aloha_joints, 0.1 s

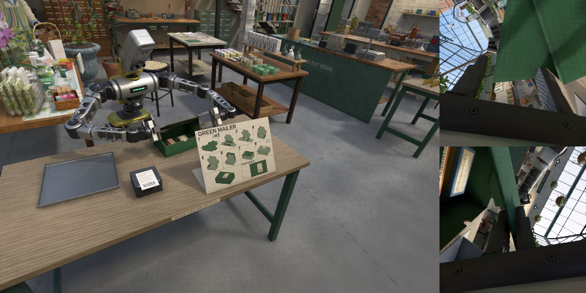R joints 70 47 -77 93 -23 48 150, 471 -35 147, -2 99 -13, -59 9 80, 10. L joints 80 37 -88 45 -12 99 134, 517 168 138, -31 -94 -13, 60 -9 -80, 66. Torso joints 298. Base. Camera 1441 -653 806, -56 61 -56, 70 71 7
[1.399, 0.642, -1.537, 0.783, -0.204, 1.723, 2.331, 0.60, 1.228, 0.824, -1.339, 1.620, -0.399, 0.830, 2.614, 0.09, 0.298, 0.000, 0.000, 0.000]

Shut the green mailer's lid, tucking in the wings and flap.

[1.473, 0.594, -1.544, 0.629, -0.271, 1.843, 2.266, 0.60, 1.214, 0.823, -1.330, 1.619, -0.390, 0.831, 2.597, 0.00, 0.298, 0.000, 0.000, 0.000]
